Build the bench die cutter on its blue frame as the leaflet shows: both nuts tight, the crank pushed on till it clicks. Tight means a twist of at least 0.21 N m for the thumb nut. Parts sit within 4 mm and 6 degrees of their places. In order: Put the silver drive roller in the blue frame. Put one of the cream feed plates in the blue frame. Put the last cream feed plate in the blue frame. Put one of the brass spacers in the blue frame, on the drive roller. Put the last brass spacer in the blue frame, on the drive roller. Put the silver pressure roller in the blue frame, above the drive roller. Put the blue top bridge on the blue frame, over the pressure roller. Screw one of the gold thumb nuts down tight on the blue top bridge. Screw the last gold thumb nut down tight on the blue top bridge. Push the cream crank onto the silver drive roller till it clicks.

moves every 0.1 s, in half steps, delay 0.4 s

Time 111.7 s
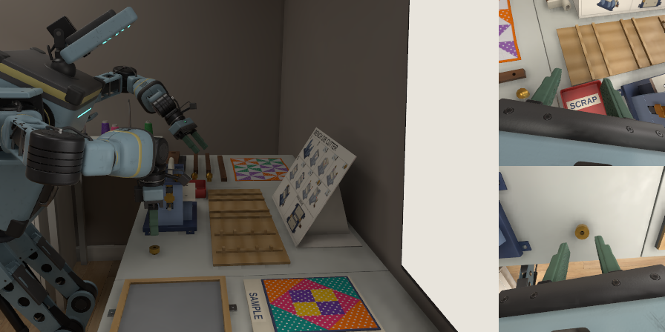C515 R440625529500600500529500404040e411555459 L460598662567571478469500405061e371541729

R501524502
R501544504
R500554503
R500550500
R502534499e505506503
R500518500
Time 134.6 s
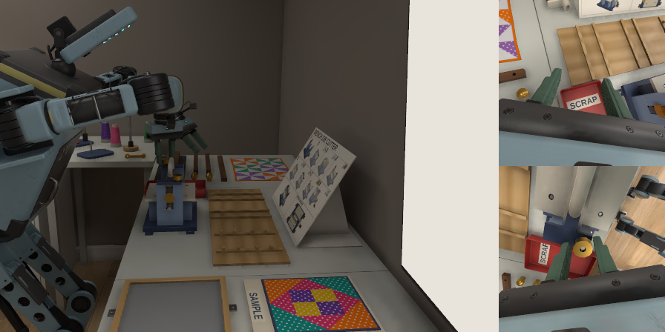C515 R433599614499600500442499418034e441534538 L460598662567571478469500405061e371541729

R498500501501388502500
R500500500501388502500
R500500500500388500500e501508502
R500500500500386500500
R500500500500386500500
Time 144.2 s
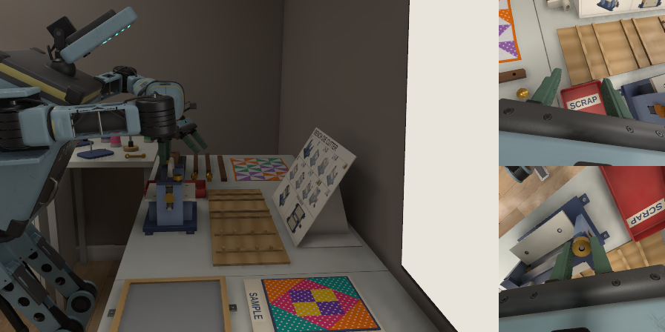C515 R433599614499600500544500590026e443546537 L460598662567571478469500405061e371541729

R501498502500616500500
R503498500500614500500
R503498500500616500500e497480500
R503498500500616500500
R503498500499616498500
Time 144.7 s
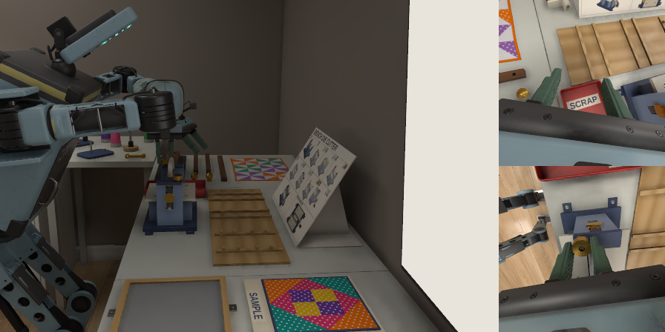C515 R433599614499600500600501502026e443543537 L459598662567571478469500405061e371541729

R502498499499618498500
R502498499500618500490
R500498500500614500490
R500500500500598500490
R500500500500576500500
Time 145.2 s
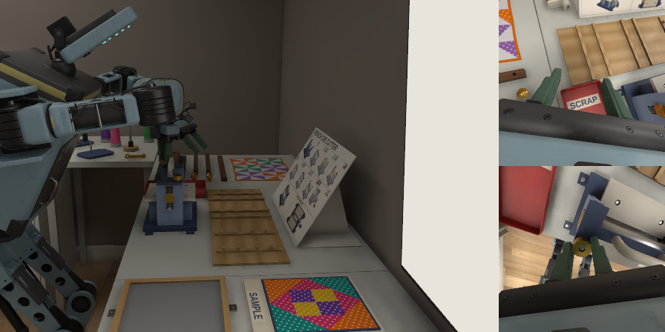C515 R433599614499600500538500408027e442539537 L460598662567571478469500405061e371541729

R500500500498560501500
R500500500498548501500
R498500501500530500500
hold
R501500502500504500500
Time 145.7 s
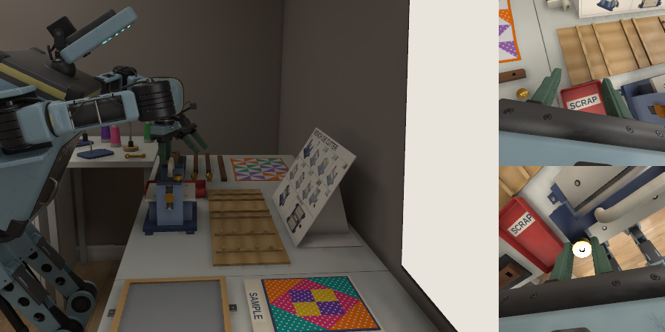C515 R433599614499600500460499409027e442537537 L460598662567571478469500405061e371541729

hold
R500500500500502500510
R500500500500502500509
hold
hold
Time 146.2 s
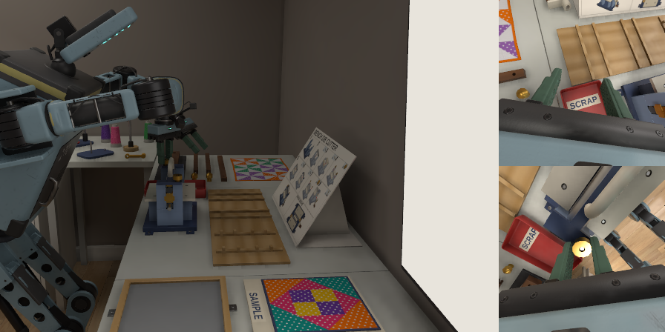C515 R433599614499600500448499414027e442537537 L459598662567571478469500405061e371541729

hold
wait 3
R502470499499498498500 L500492523502476506468
R504442492498496497524 L500486548503448510500
R516436462495488491500 L498486565501428514500
R530446432492482486500 L496494575499416518500e537472479
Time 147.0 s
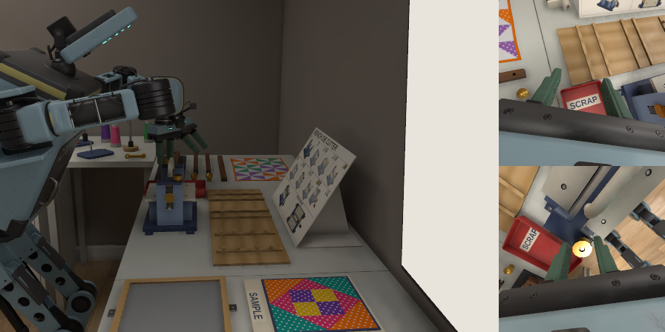C515 R433599614499600500447499415036e442536537 L460598662567571478469500405061e371541729

R543460412492478483500e493464427 L494498573498410520500e544470475
R547478401492474481500 L492500570494408518500e544478475
R547490399491470476500 L490500564491408517500e543480474
R548498400490470475500 L488502558490408516500e540482473
R550500402492468473500 L487500554486408511500
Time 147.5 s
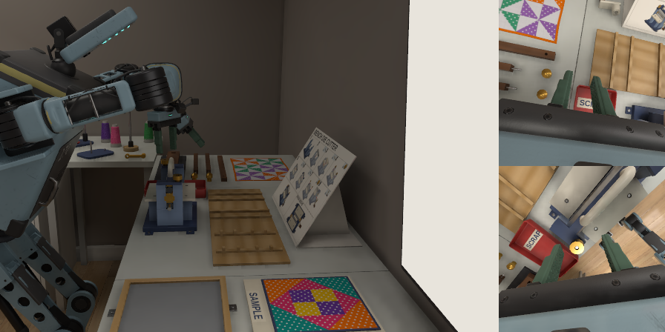C515 R438586604507600496457499410060e440527526 L459596678559579516527499404029e378536725

R550502402494468474500 L487500551483408508500
R548506403496468473500 L487502548482408507500
R548508403498466471500e451524383 L489504544480408503500e512504496
R549508405500468472500e438530381 L492502542482410499500e504504499
R548510406502470473500e427542382 L494502541482410497500e498508504
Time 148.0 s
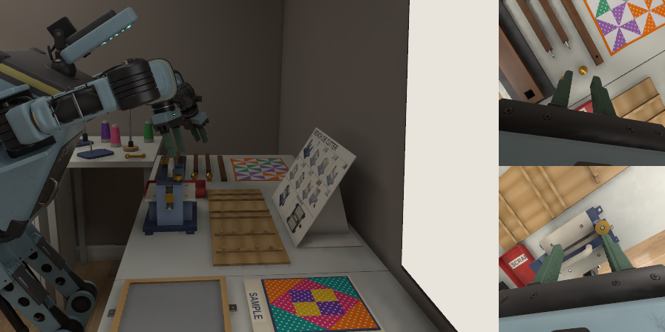C515 R453584573534594496488500401060e435526498 L455595696514590541595499468029e387533720

R547514404503470475500e415554386 L494504541481410492500e487512510
R545512405504470476500e402556396 L497502541484408487500e483510514
R543514407505474478500e398556410 L500502541488408484500
R543516410505478481500e404548431 L501502543489410483500
R536514426504482486500 L502502544491410482500
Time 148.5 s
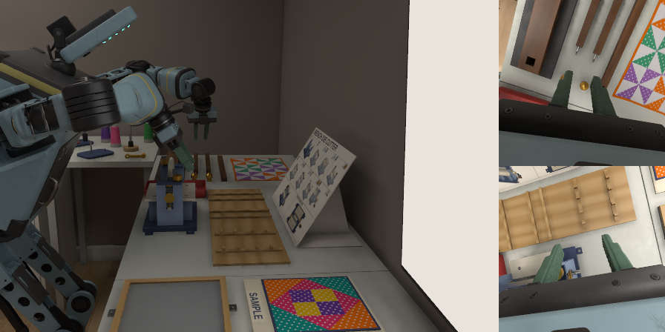C515 R465586549555583509515500401060e417537466 L452596706488596524589500545029e387535720

R526508446503488490500 L503502549495410481500
R513506472501494494500 L504504553499410480500
L505502557501410479500e467506516
L504502563504410479500e466504515
L503500564508414481500e473502511
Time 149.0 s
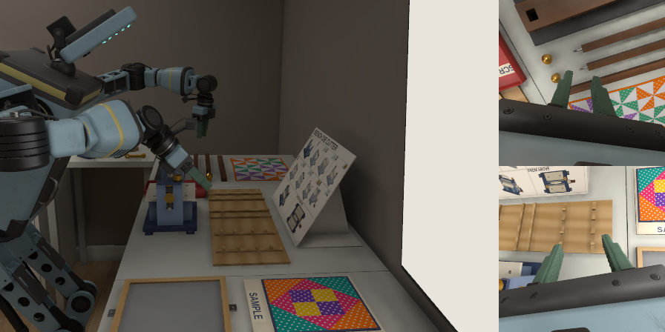C515 R476590526565572526536500407060e395548449 L452596718492600502522500598029e380539725

L502500557509430485500
L502502547507448489500
L501502527505470496500
hold
L500500500502500499500
